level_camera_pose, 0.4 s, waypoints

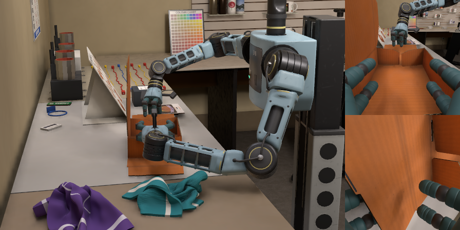R -95 542 1933, -12 80 -59, -15 -60 -79, 37, tips 18 -26 111, 19 26 111, -19 26 111, -19 -27 111. L -65 482 1624, -3 4 100, 100 0 3, 72, tips 19 44 131, 19 -44 131, -19 -44 131, -19 44 131. Base. Camera 575, 0 26 97, 100 2 0
R476636733488580441485440421037t500500500i500500500m500500500r500500500 L484621656497504600600500503072t500500500i500500500m500500500r500500500 B500500500

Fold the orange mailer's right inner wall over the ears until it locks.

R478620721504570429503428430037t500500501 L483622656497502600600500503073i500500499m500499500r500501500
